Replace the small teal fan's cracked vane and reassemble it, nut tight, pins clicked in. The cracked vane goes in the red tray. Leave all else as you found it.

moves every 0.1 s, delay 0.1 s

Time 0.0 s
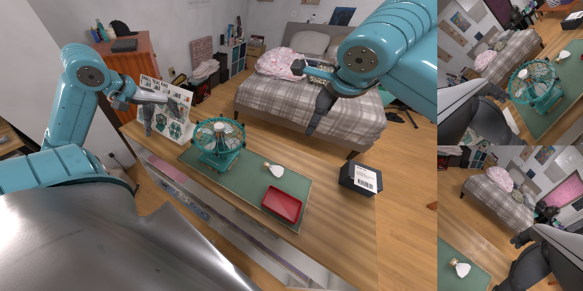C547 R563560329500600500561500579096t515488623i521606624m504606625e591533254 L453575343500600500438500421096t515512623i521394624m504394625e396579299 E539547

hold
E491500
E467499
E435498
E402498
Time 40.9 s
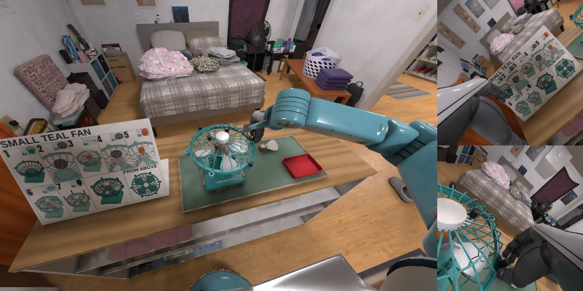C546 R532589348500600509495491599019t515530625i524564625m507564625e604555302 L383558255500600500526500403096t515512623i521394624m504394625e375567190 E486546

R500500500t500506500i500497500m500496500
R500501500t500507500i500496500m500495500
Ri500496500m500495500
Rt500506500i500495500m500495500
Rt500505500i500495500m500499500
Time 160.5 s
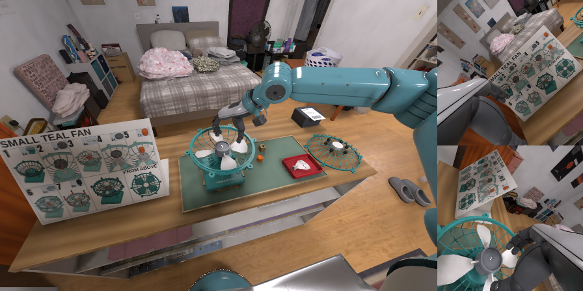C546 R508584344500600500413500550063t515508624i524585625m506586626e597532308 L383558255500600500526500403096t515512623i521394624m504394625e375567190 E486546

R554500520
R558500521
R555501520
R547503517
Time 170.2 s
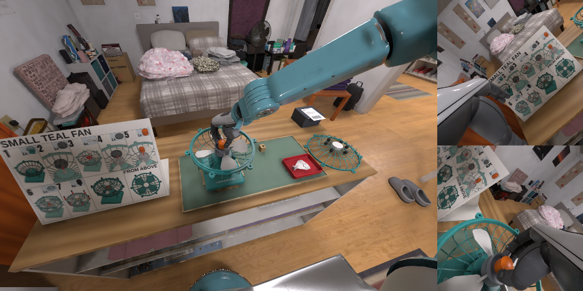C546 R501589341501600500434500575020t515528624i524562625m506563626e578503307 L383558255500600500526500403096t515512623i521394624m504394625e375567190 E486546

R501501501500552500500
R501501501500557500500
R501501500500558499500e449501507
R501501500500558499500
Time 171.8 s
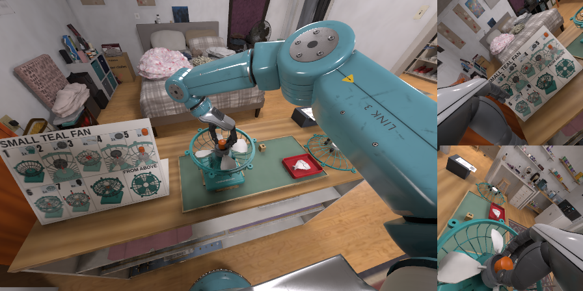C546 R502589341500600501597500477020t515527624i524562625m506562626e535521313 L383558255500600500526500403096t515512623i521394624m504394625e375567190 E486546

R499501500499497500500t502512498i499495499m500494498
R498501500499493500500t500501500i500499500m500499500
R498501500499482501500t500499500i500501500m500501500
R498502500499471501500t500498500i500501500m500501500
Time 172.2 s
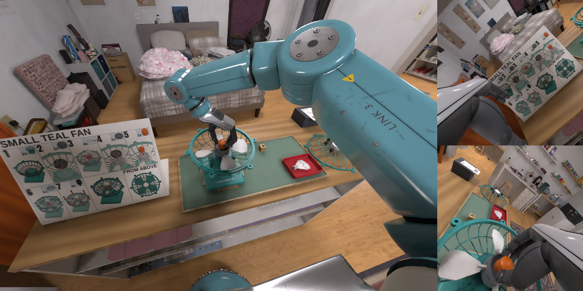C546 R502589341501600501599499484022t515526625i524563626m506563626e535521313 L383558255500600500526500403096t515512623i521394624m504394625e375567190 E486546

R499502500499458501500t500498499i500501499m500502499e514482498
R499501500499448500500t500497500i500502500m500502500
R500500498499443500500t500496500i500507500m500507499e530485501
R500499498499443500500t500499500
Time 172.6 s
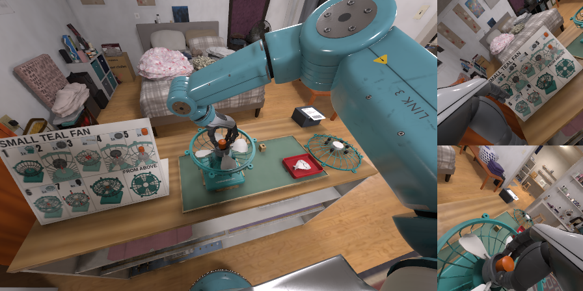C546 R501589341500600500588499547027t515524624i524565625m506566626e541514312 L383558254500600500526500403096t515512623i521394624m504394625e375567190 E486546

R501500499500444500500i500504500m500504499
R501500500500444500500
R501500500499443500500m500499500
R501500500499443501500e554503495
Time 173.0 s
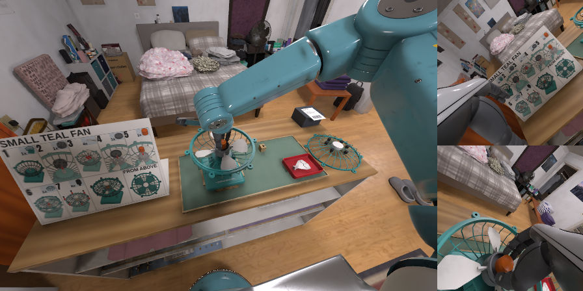C546 R502589340501600500525500597033t515523624i524571626m506571625e558510313 L383558254500600500526500403096t515512623i521394624m504394625e375567190 E486546

R501501500499444501500
R501500501499445501500e547506490
R501500501500452501500
R501500502500459501500
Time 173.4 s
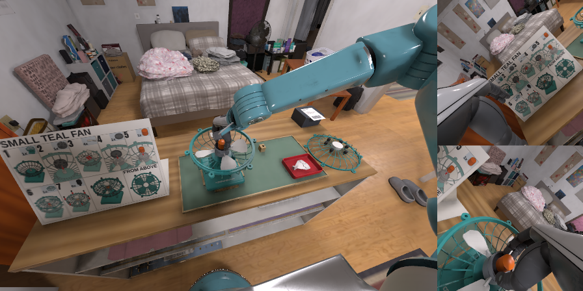C546 R502590340501600500447500585033t515523624i524571626m506570625e580512311 L383558255500600500526500403096t515512623i521394624m504394625e375567190 E486546

R501501501499463500500
R500500502499465500500
R499499502500467501500e511522503
R500500501500468501500e512536506 Le500499500
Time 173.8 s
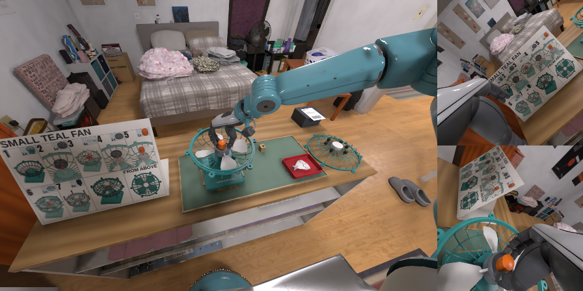C546 R502590340501600500411501546033t515523624i524571626m506570625e587514309 L383558255500600500526500403096t515512623i521394624m504394625e375567190 E486546

R501501501500466500500e507543508
R500500500500461500500e498548510
R500500500500456500500e486545512
R500500500500450500500
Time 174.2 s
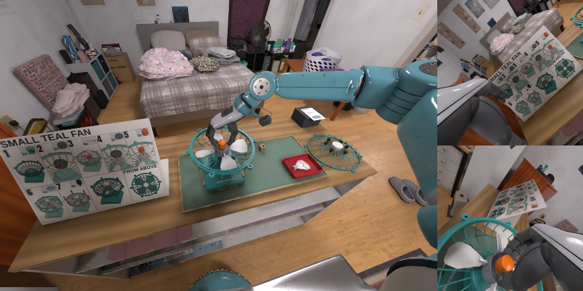C546 R502590341501600500400501495033t515523624i524571626m506570625e589531312 L383558255500600500526500403096t515512623i521394624m504394625e375567190 E486546

R499500501500445501500
R499500500500443500500
R499500500500443500500e441500512
R499499501501442500500
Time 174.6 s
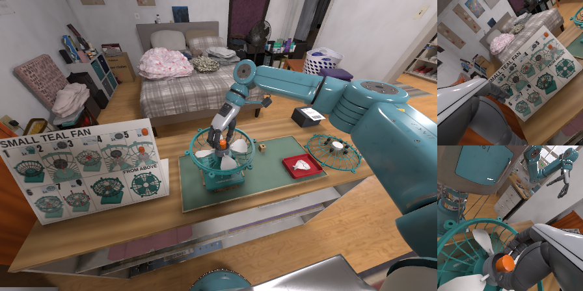C546 R502590341500600500433499426033t515523624i524571626m506570625e574541317 L383558255500600500526500403096t515512623i521394624m504394625e375567190 E486546

R498499501501442499500e436492501
R498500500501443499500
R499499501502443499500e448486493
R500499501502450499500e459480493
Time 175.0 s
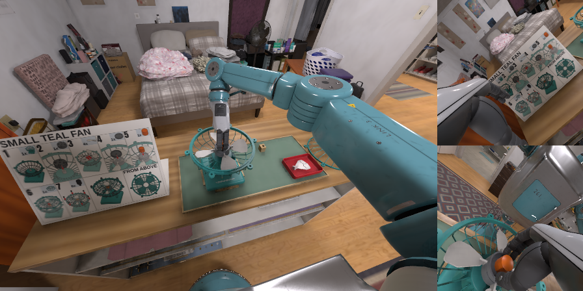C546 R501590340498600498509498400033t515523624i524571626m506570625e549539319 L383558255500600500526500403096t515512623i521394624m504394625e375567190 E486546

R500498501502461498500e473478492
R500499501502477498500
R500499501501491499500
hold
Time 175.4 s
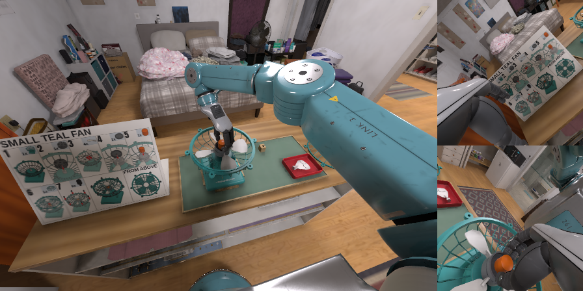C546 R501590341500600499554500416033t515523624i524571626m506570625e537533316 L383558255500600500526500403096t515512623i521394624m504394625e375567190 E486546

hold
hold
R500500501501502500500t500503500i500495500m500496500
R500500501501507500500t500509500i500489500m500490500
R500500501500517500500t500511500i500487500m500488500
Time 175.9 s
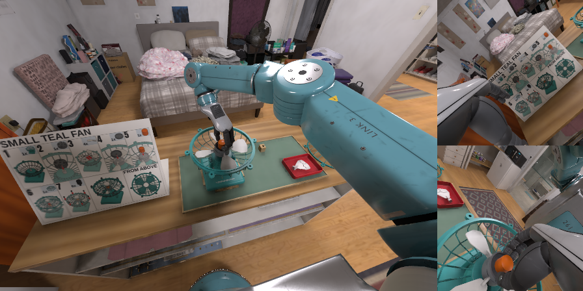C546 R501590341500600500553500415031t515523624i524570626m506570625e537533316 L383558255500600500526500403096t515512623i521394624m504394625e375567190 E486546

R500500501500529500500t500510500i500499499m500496500
R500500501500542500500t501502499i499497498m500498498e527500505
R500501501500552500500t502509497i498493497m500494496
R501501501500557500500t503516494i497488497m500490495e553494505
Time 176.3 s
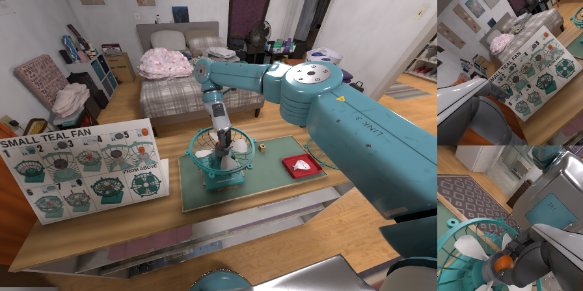C546 R501590341500600500517500401022t514529625i525565626m506566626e543534317 L383558255500600500526500403096t515512623i521394624m504394625e375567190 E486546

R501500501500558500500
R501500501500558501500t502516495
R501500501500558501500e559487491
R501500501500558501500
